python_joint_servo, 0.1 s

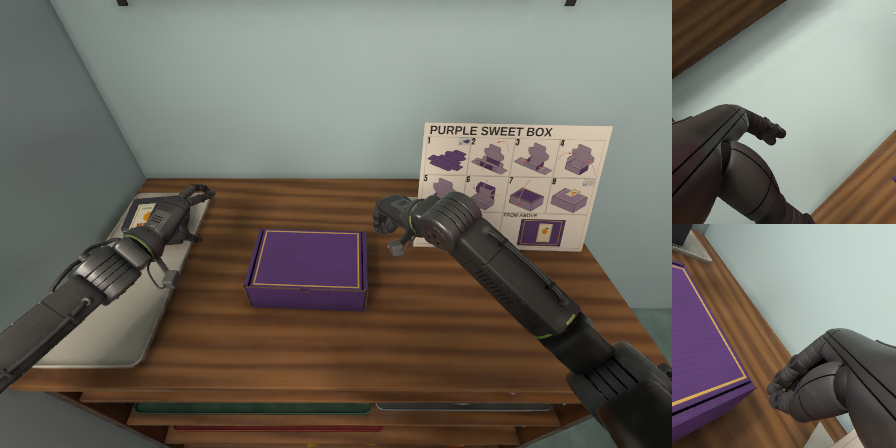R joints 36 32 -40 105 32 -60 19, 583 -100 984, 23 12 -97, 86 43 26, 0, tips 12 38 104, 18 45 106, 3 43 105, -10 42 102, -23 44 92. L joints 15 55 -27 105 11 -9 45, 591 262 1019, 68 -26 -68, -64 24 -73, 81, tips 12 10 103, 20 -88 105, 5 -90 105, -8 -34 56, -18 -33 50. Torso joints 796. Base. Camera 134 0 1468, 69 -1 -72, -1 -100 0
right.servo_j([0.621, 0.554, -0.695, 1.824, 0.558, -1.048, 0.339])
right.gripper.move(0.000)
right.move_thumb(0.012, 0.038, 0.104)
right.move_index(0.018, 0.045, 0.106)
right.move_middle(0.003, 0.043, 0.105)
right.move_ring(-0.010, 0.042, 0.102)
right.move_little(-0.023, 0.044, 0.092)
left.servo_j([0.253, 0.967, -0.469, 1.833, 0.184, -0.164, 0.790])
left.gripper.move(0.081)
left.move_thumb(0.012, 0.010, 0.103)
left.move_index(0.020, -0.088, 0.105)
left.move_middle(0.005, -0.090, 0.105)
left.move_ring(-0.008, -0.034, 0.056)
left.move_little(-0.018, -0.033, 0.050)
torso.move(0.796)
base.move(0.000, 0.000, 0.000)

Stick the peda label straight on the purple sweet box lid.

right.servo_j([0.621, 0.554, -0.694, 1.827, 0.557, -1.049, 0.340])
right.move_thumb(0.013, 0.041, 0.102)
right.move_index(0.018, 0.041, 0.105)
right.move_middle(0.003, 0.042, 0.105)
right.move_little(-0.023, 0.045, 0.092)
left.servo_j([0.101, 0.739, -0.131, 1.506, 0.050, 0.229, 0.697])
left.move_index(0.020, -0.089, 0.104)
